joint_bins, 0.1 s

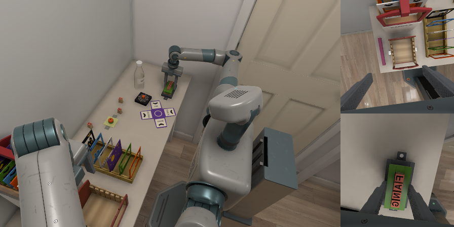R joints 108 96 -110 114 -92 90 109, 394 -590 47, 0 0 -100, -100 1 0, 53. L joints -15 134 45 111 138 -93 46, 425 303 404, 0 0 -100, 0 -100 0, 128. Torso joints 666. Base. Camera 190 431 989, 11 -64 -76, -95 -29 11

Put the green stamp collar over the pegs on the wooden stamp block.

127 128 127 128 127 126 128 85 128 128 128 128 128 128 128 255 128 128 128 128
